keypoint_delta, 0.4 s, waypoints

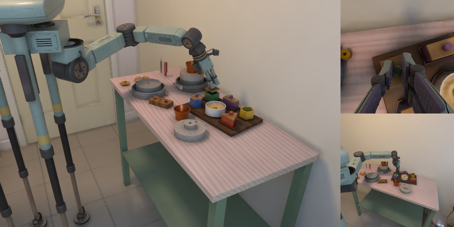R 202 539 1289, 45 88 15, 33 0 -94, 14. Base. Camera 650, 0 48 88, 100 0 0

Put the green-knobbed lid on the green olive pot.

R499509502504500489498500507 B500500500
